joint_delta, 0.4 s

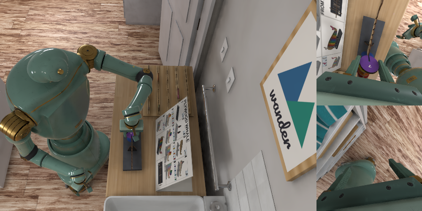R joints -4 5 -8 107 39 -112 45, 320 -221 610, 0 0 -100, 0 -100 0, 110. L joints 89 21 -70 99 135 -136 71, 473 62 971, -4 -2 -100, -83 -56 4, 50. Torso joints 270. Base. Camera 842 -410 2200, -24 48 -85, 85 52 5

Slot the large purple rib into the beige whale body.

R500499501503501497501500 L432497521502439498482492 T499 B500500500
